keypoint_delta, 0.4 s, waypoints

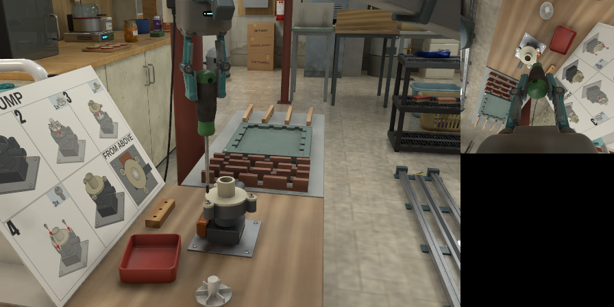R -38 136 650, 0 100 0, -93 0 -36, 32. Base. Camera 407, 0 35 94, 100 0 0

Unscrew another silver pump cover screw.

R502503488466500467532499530 B500499500
